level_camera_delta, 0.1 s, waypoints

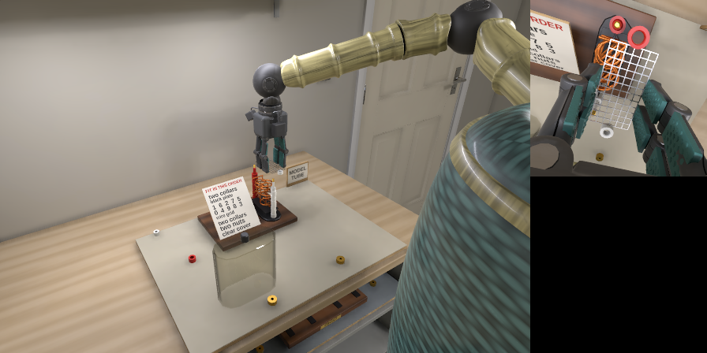R 8 453 901, 0 100 0, 85 0 53, 44. Base. Camera 648, -1 49 87, 100 2 0

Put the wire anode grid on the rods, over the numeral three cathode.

R497501499500501500496 B501500500
